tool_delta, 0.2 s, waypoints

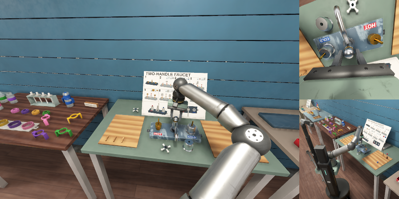R 164 465 588, 0 100 0, -95 0 31, 40. Base. Camera 595, 0 49 87, 100 0 0

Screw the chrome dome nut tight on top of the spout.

R500500500500500449500 B500500500
